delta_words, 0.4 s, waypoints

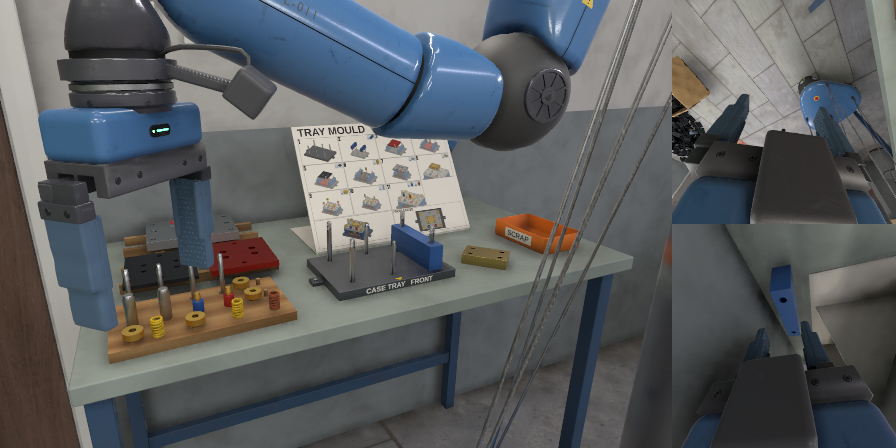R 246 275 1324, -51 86 -5, 29 12 -95, 47. L -138 142 310, 0 100 0, 35 0 94, 94. Base. Camera 384, 0 31 95, 100 1 0

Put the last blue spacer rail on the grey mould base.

R left 15 down 62 near 5 cw 1 L right 0 B500500500
